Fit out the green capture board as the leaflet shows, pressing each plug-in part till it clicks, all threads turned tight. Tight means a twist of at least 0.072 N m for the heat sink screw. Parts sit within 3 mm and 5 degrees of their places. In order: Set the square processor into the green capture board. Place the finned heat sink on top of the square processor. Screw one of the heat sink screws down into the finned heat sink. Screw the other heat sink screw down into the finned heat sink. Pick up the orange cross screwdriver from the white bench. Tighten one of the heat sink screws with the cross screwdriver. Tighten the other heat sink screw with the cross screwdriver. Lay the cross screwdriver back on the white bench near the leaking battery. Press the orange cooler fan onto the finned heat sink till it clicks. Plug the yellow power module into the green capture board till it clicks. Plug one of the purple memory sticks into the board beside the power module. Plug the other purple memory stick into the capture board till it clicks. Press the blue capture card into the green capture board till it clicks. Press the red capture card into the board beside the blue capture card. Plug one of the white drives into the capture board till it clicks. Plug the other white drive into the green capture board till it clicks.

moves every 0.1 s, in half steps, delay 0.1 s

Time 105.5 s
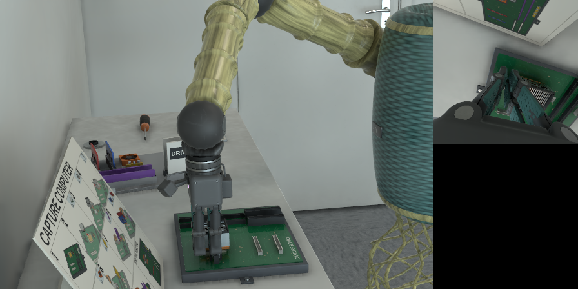C518 R496642533501600500488500599007e522539642

hold
R499504498500500500510
R499504498500500500507
hold
R500506500
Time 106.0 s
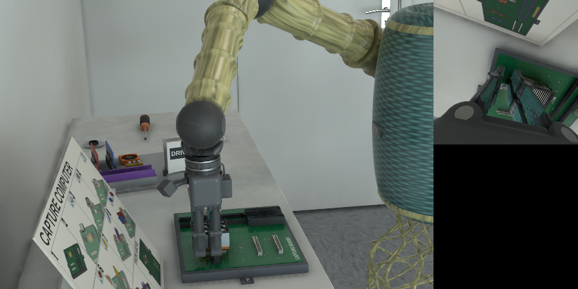C518 R496641533501600500488501599018e522540642

R501504497501482502500
R504500492500438500500
R506498487498402501500e476534510
R508498487498390501500e474540511
R511498490500388500500e477538508
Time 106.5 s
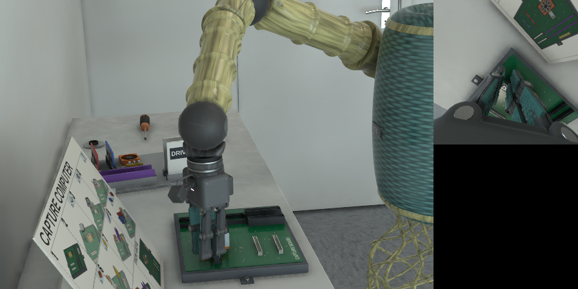C518 R497641532501600500449501586014e519543642

R514498491500388500500e479536507
R514500493500388500500e482532508
R514502497500390500500e482532510
R515500501500392500500e483528512
R516500505500392500500e484526514
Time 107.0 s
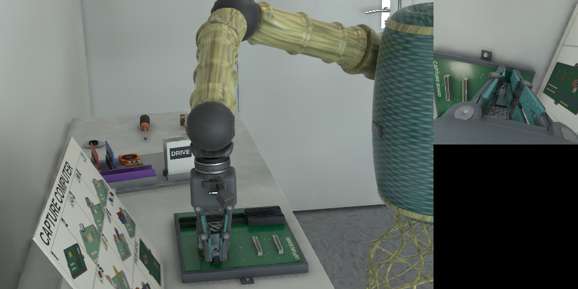C518 R501641530501600500401501488014e514553645

R513500506500392500500e484526516
R511500509500392500500e483526519
R510500511500392500500e483524519
R507500514500394500500e484522520
R505502515500396500500e485524518
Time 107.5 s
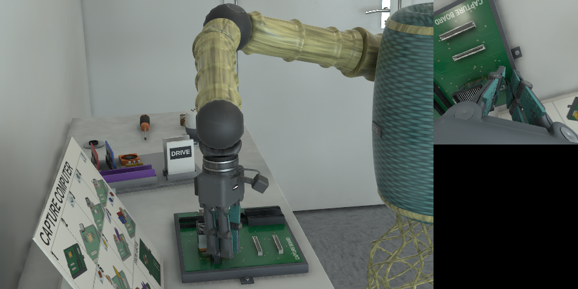C518 R504641532500600500459500409014e509560649

R502502512499406498500e486524515
R498504507500444500500e491518510
R501506502500482500486
hold
hold
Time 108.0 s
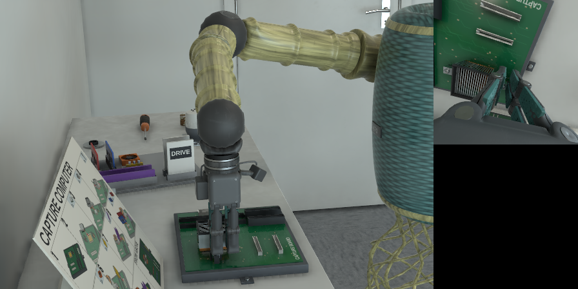C518 R504641534500600499512499401011e507565653

hold
R501506497500510500500
R501506491500548500500
R499506485499586498500e511484483
R497506484499604498500e512484481
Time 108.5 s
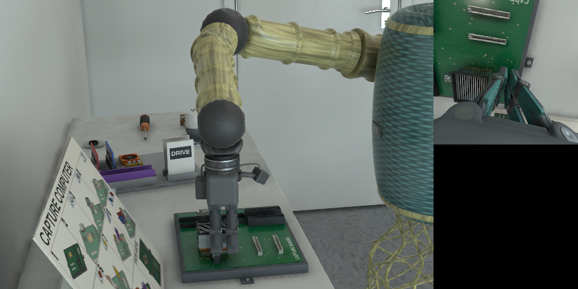C518 R504641533500600500488500401007e507563652

R495506485500608500500e514484480
R491506486500608500500e517478481
R490506489500608500500e516476486
R487506492500610500500e516476486
R485506494500610500500e516476486
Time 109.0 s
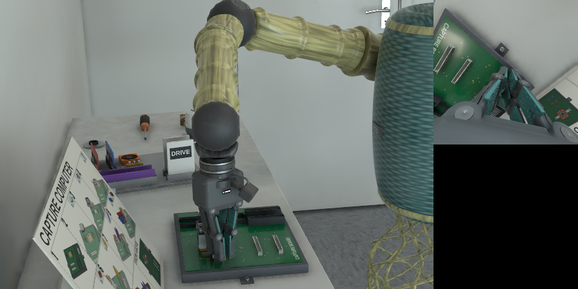C518 R502641530501600500410501457007e511557647

R486506496500610500500e516474486
R485506501500610500500e516472486
R486506503500610500500e518470490
R487506506503612501500e519470489
R488504508503614501500e522464490
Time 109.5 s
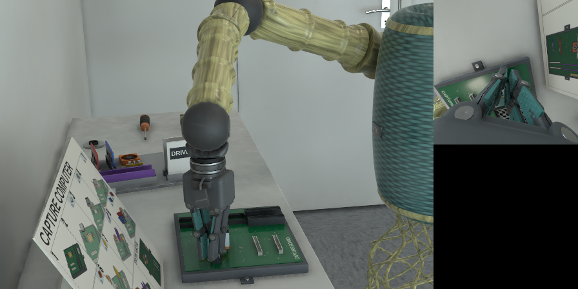C518 R498641531501600499416502555007e516550644

R491504511501614502500e524460490
R494504513501610502500e526458491
R497504510501574502500
R499504503501530502500
R500504500500508500500
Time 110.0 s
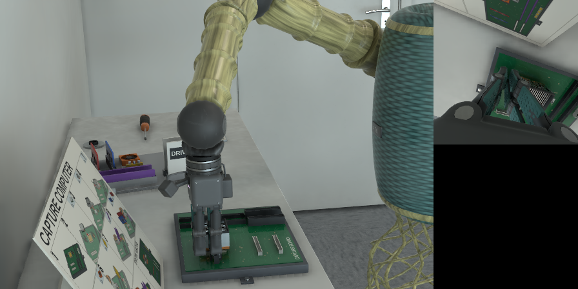C518 R496642533501600499487501599007e521540642

R500504500500502500500
hold
R499504498500500500510
R499504498500500500507
hold
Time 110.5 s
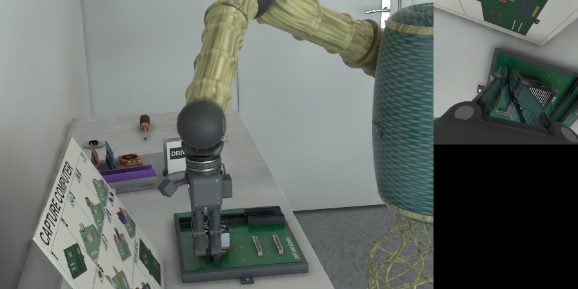C518 R496641533501600499489501599016e521540642

hold
R500506500500496500500
R502502493500460500500
R504498488498416501500e481528507
R506498487498394501500e474538511
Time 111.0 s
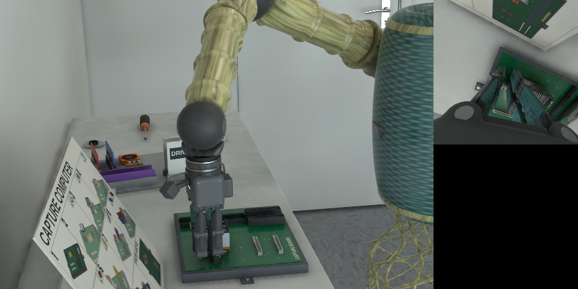C518 R496641532501600500468500595014e521541642

R509498489500388500500e477540508
R511498490500388500500e481536507
R514500493498388501500e481532507
R516500497498388501500e481532511
R516498499500390500500e482532510
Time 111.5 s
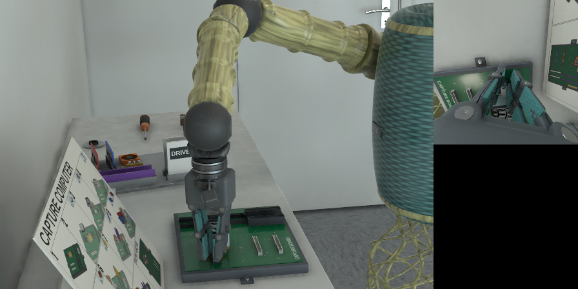C518 R499641530501600499402501519014e515551644

R515500501500392500500e485526512
R515500506500394500500e484524516
R511500509500394500500e483526519
R510500511500392500500e484524516
R508502512500392500500e485524518
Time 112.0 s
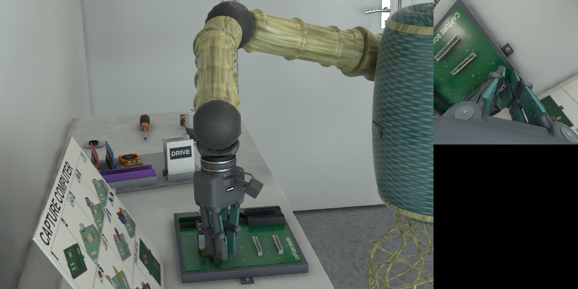C518 R503641531501600500433500426014e511558648

R506502513500394500500e485524518
R505502513500398500500e485526518
R501504510500426500500e488520515
R499506504500466500486
hold
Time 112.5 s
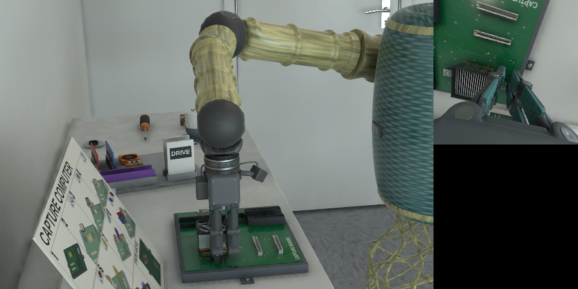C518 R504641534501600500511499401014e507565653

hold
hold
hold
R501506496499528498500
R501506489499570498500e509488489
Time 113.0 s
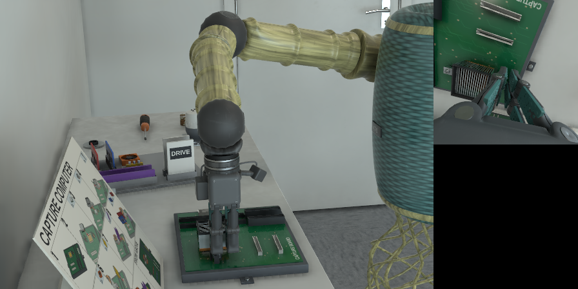C518 R504641534500600500509500400007e507565653

R499506485500596500500e512484481
R497506484500606500500e514482480
R493506486500608500500e516480480
R491504486500610500500e517478481
R488504489500610500500e516476484
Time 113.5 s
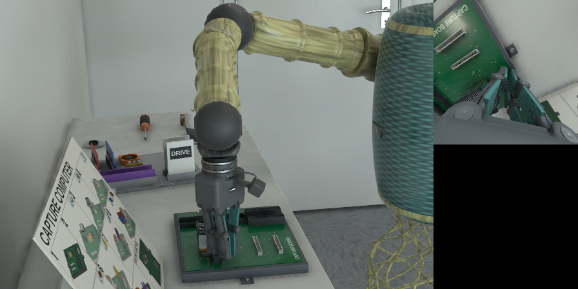C518 R503641531501600500434500424007e510560648

R487506492500610500500e514478487
R485506494500610500500e516474486
R485506499500610500500e517470488
R485506501501610502500e518470490
R487504505501610502500e518470490
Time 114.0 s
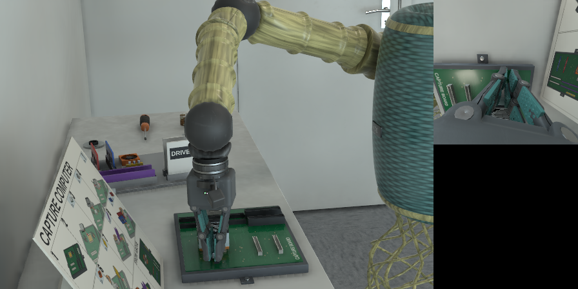C518 R499641530501600499404501526007e514553645

R487504506500612500500e520466491
R489504510500614500500e522462490
R492504513501616502500e524460490
R496504512503598501500
R498504505503552501500
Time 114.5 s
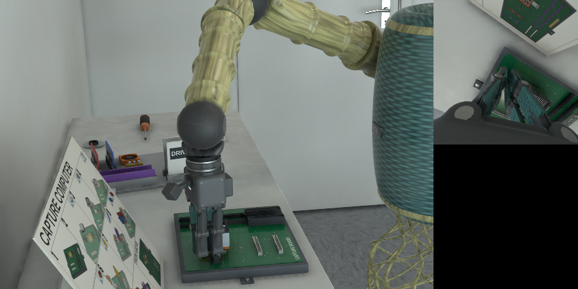C518 R496641533501600499474501597007e519543643

hold
hold
R500504500500502500500
R500504500500502500510
R500504500500502500507
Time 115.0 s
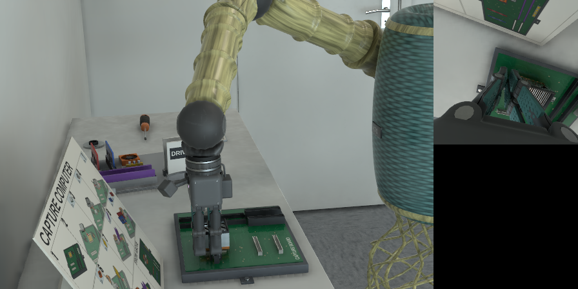C518 R496642533501600500488500599007e521541642

hold
hold
R499504498498494501500
R501502491498456501500
R504498486498414501500e479532505
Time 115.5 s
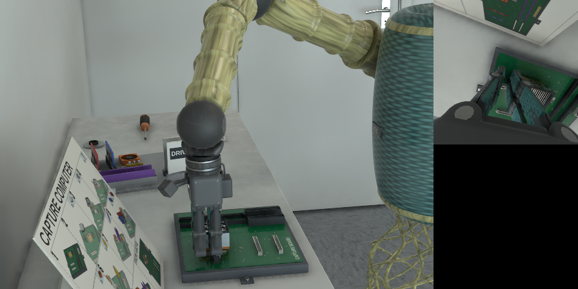C518 R496641533501600500482500598014e521541642

R506498485500394500500e475540508
R509498489500388500500e479538507
R514498491498388501500e482532508
R514498493498390501500e482532508
R516500497500392500500e482534508
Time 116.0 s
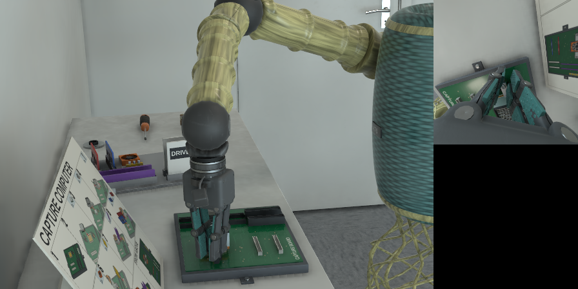C518 R499641530501600499407501537014e516550644

R515502499500394500500e484530510
R516500503500394500500e485526512
R515500506500392500500e484524516
R511500509500392500500e484524516
R512500511500394500500e484524516
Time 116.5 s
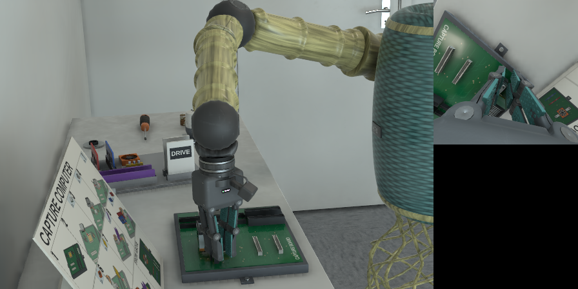C518 R502641530501600500420500441014e511558647

R510500511500394500500e485524518
R505500513500394500500e485524518
R503504514500396500500e485526518
R499506511500424500500e490516514
R501506504500466500486e496510506
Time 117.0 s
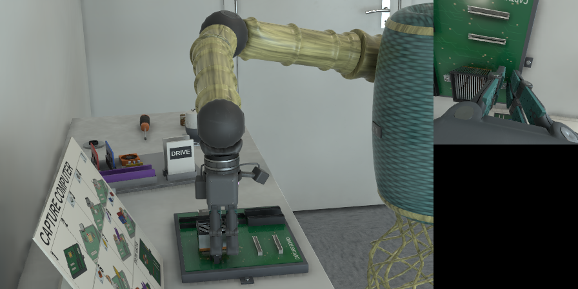C518 R504641534501600500504500400014e507564652

hold
R502506499
hold
hold
hold
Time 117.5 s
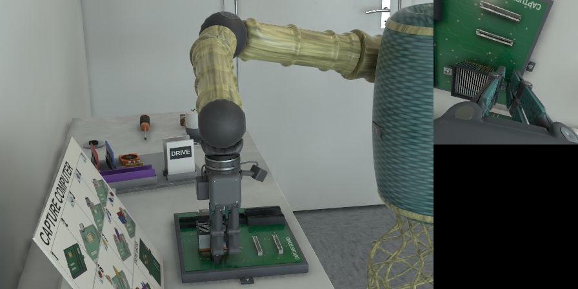C518 R504641534500600500512500401011e507565653

R499506498
hold
hold
R500506494499526498500
R498506488499568498500e508490487
R497506484500596500500e512484485
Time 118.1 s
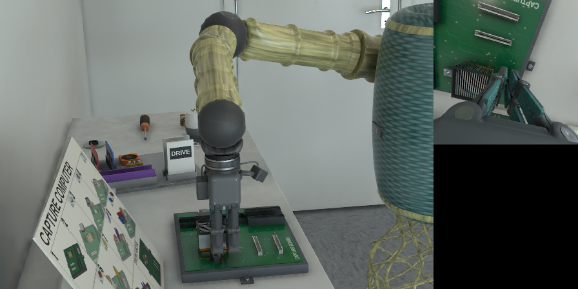C518 R504641534501600500504500400007e507564652

R495506485500606500500e513482483
R491506486500610500500e515480482
R489506487500610500500e516478484
R486506490500610500500e514478487
R485506494500608500500e514476487
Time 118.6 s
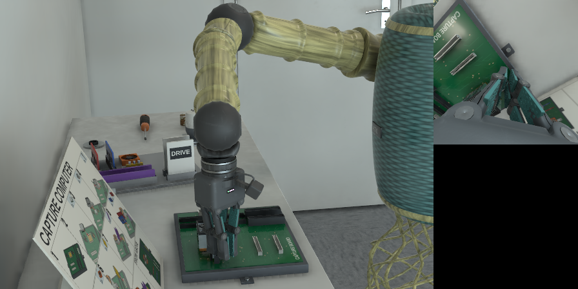C518 R503641531501600500420501440007e511559647

R486506496500608500500e515474488
R485506499501610502500e516472492
R486506503501610502500e516472490
R487504506501610502500e516468492
R488504508500610500500e519464493
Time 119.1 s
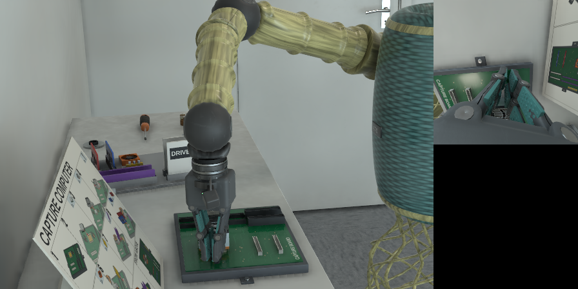C518 R499641530501600500407501536007e515552644

R491504511500610500500e521462493
R492504513500612500500e521462493
R496504512500600500500e521464493
R498504507500558500500e513480494
R501504502
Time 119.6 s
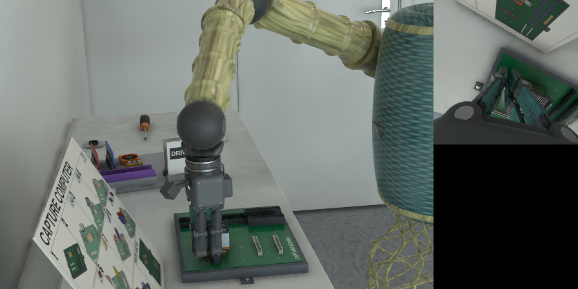C518 R496642533501600499480501598007e520542643

hold
hold
R502504499500500500510
R502504499500500500507
hold
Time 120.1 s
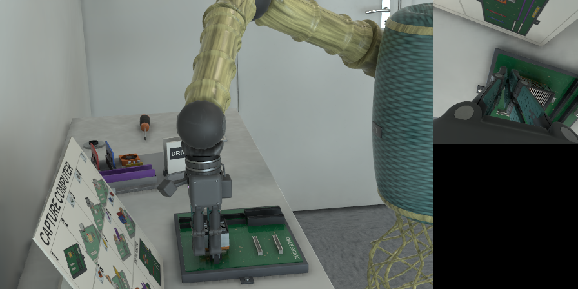C518 R496642533501600499488501599007e520541643

hold
R501504497500488500500
R503502490500446500500e488522502
R504498488500410500500e480534505
R506498487500396500500e479536507
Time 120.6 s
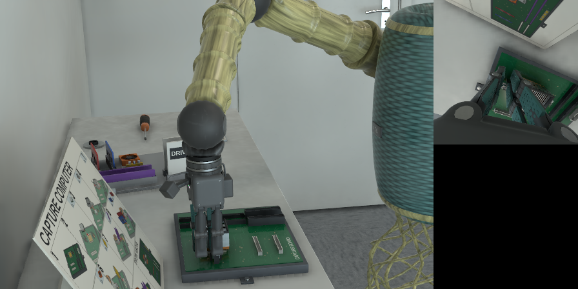C518 R497641532501600500470501596015e519543643

R511498488498392501500e481534507
R514498491498392501500e481534507
R513500494500392500500e484532508
R514500497500392500500e486528507
R515500499500394500500e485528512
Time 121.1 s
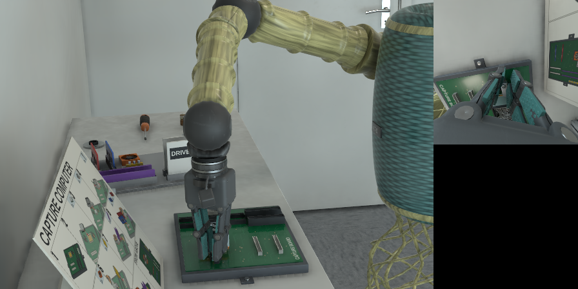C518 R499641530501600500403501526014e514552645

R516500503500394500500e485528512
R515502506500392500500e484526516
R513500508498392501500e484522516
R510500511500392500500e485522518
R506500513500394500500e485524518
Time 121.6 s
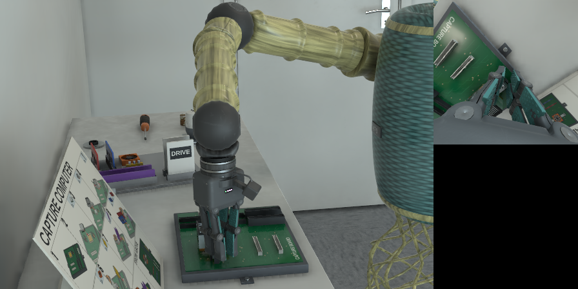C518 R503641531501600499427500431014e510559648

R505502513500396500500e485524518
R505502513500398500500e485526518
R501502510500428500500
R499506504500470500485
R500506500
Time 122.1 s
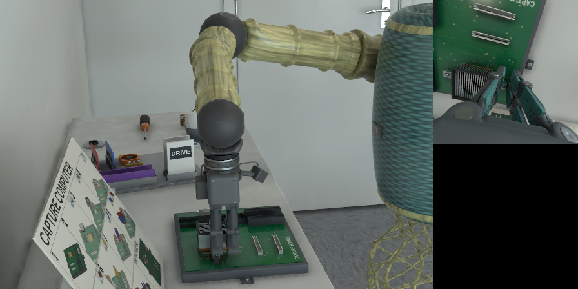C518 R504641534501600499505499400014e506565653

hold
hold
hold
R502506493500532500500
R500506487500574500500e510488486
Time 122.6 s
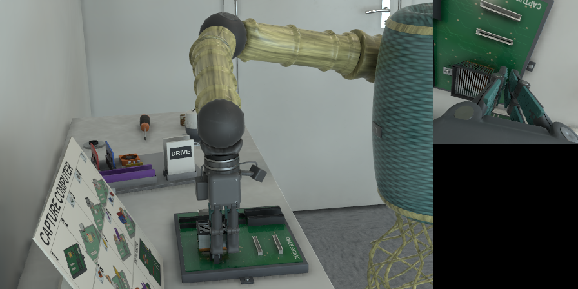C518 R504641534500600500512500401007e506565653

R499504485499598498500e511488482
R495504485499606498500e513482483
R493504486500610500500e515480482
R489504487500612500500e515478482
R488504489500610500500e516476484
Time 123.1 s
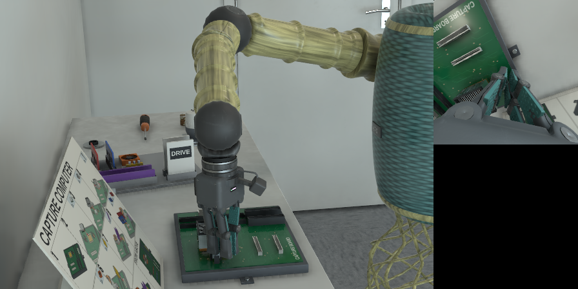C518 R503641531501600500433501426007e510561648

R487504492499610503500e514476487
R486504496499610503500e515472488
R485504499500610500500e516472490
R486504503500610500500e516470490
R487504505501610502500e516468492
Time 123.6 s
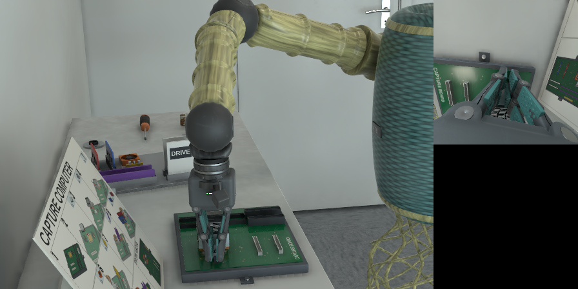C518 R500642530501600499400501508007e513554645

R488504508501610502500e517466494
R491504511500610500500e519464493
R494504513500610500500e521462493
R496504512503596501500e523464492
R498504507503556501500
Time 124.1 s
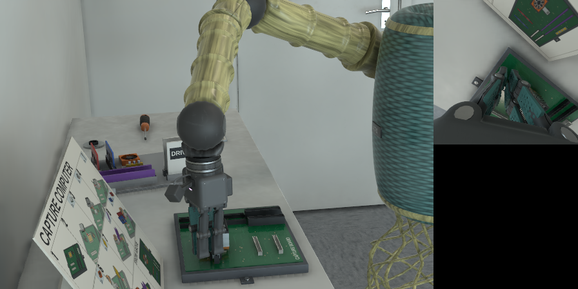C518 R496642532502600499455502589007e518545644

hold
hold
R500504500500502500510
R500504500500500500507
hold
